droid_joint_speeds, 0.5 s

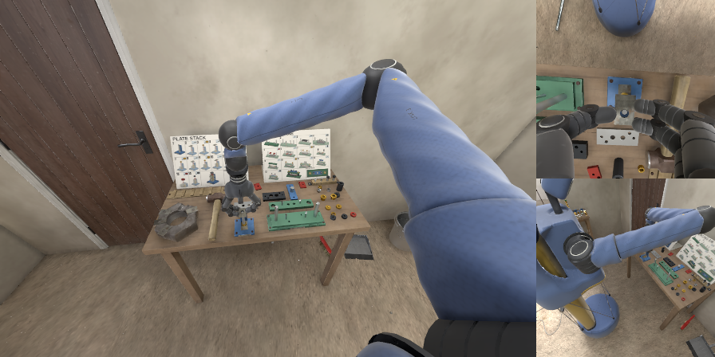R joints 105 25 -111 114 -70 7 94, 666 -39 911, -1 2 -100, 12 99 2, 23, tips 0 -25 159, 15 21 161, -15 21 160. Torso joints 673. Base. Head -14 38. Camera 141 -25 1501, 76 -19 -62, -24 -97 0

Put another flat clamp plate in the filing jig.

[-0.11, -0.02, -0.08, -0.04, 0.08, -0.12, -0.03, 0.94, 0.000, 0.000, 0.000, 0.000, 0.000, 0.000, 0.000, 0.000, 0.000, 0.001, 0.000, 0.000, 0.000, 0.00, 0.00]
